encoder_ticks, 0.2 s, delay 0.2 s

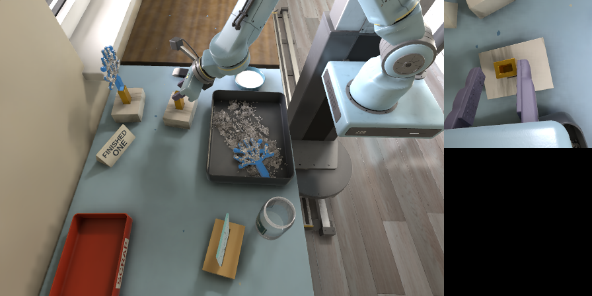R joints 105 43 37 108 -123 44 -75, 130 -616 111, -14 -70 -70, -98 20 0, 39. Torso joints 480. Base. Camera 633 -496 614, -51 0 -86, -2 100 1
3239,2537,2470,3280,644,2550,1194,39,480,0,0,2048

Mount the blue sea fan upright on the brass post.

3128,2521,2445,3238,796,2787,1192,28,480,0,0,2048
